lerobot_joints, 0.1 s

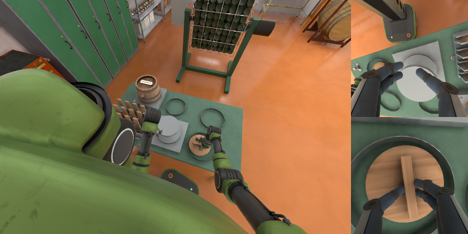R joints -24 19 50 15 -97 3, 464 4 26, 12 25 -96, 96 23 18, 16, tips 0 -16 145, 12 16 146, -12 16 146. L joints 17 -22 136 -24 -99 -125, 301 306 265, -4 -21 -98, 19 96 -22, 26, tips 0 22 146, 12 -21 146, -12 -21 146. Torso joints 784. Base. Camera 91 35 1003, 44 25 -86, 50 -87 0
{"right_j1.pos": -23.6, "right_j2.pos": 18.5, "right_j3.pos": 50.4, "right_j4.pos": 14.6, "right_j5.pos": -96.9, "right_j6.pos": 3.0, "right_grip.pos": 13, "right_thumb_x.pos": 0.0, "right_thumb_y.pos": -16.5, "right_thumb_z.pos": 144.5, "right_index_x.pos": 11.5, "right_index_y.pos": 16.5, "right_index_z.pos": 146.2, "right_middle_x.pos": -11.5, "right_middle_y.pos": 16.5, "right_middle_z.pos": 146.2, "left_j1.pos": 16.7, "left_j2.pos": -21.8, "left_j3.pos": 135.9, "left_j4.pos": -24.4, "left_j5.pos": -99.4, "left_j6.pos": -124.7, "left_grip.pos": 21, "left_thumb_x.pos": 0.0, "left_thumb_y.pos": 22.2, "left_thumb_z.pos": 145.5, "left_index_x.pos": 11.5, "left_index_y.pos": -20.8, "left_index_z.pos": 146.2, "left_middle_x.pos": -11.5, "left_middle_y.pos": -20.8, "left_middle_z.pos": 146.2, "t1.pos": 783.8, "forward.pos": 0.0, "left.pos": 0.0, "turn_left.pos": 0.0}

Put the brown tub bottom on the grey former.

{"right_j1.pos": -23.8, "right_j2.pos": 16.0, "right_j3.pos": 59.3, "right_j4.pos": 15.0, "right_j5.pos": -103.0, "right_j6.pos": 4.8, "right_grip.pos": 0, "right_thumb_x.pos": 0.0, "right_thumb_y.pos": -4.3, "right_thumb_z.pos": 140.0, "right_index_x.pos": 11.5, "right_index_y.pos": 5.5, "right_index_z.pos": 142.6, "right_middle_x.pos": -11.5, "right_middle_y.pos": 5.6, "right_middle_z.pos": 142.6, "left_j1.pos": 16.7, "left_j2.pos": -21.8, "left_j3.pos": 135.9, "left_j4.pos": -24.4, "left_j5.pos": -99.3, "left_j6.pos": -124.8, "left_grip.pos": 21, "left_thumb_x.pos": 0.0, "left_thumb_y.pos": 22.5, "left_thumb_z.pos": 145.2, "left_index_x.pos": 11.5, "left_index_y.pos": -21.2, "left_index_z.pos": 146.3, "left_middle_x.pos": -11.5, "left_middle_y.pos": -21.2, "left_middle_z.pos": 146.3, "t1.pos": 783.9, "forward.pos": -0.1, "left.pos": 0.0, "turn_left.pos": 0.0}
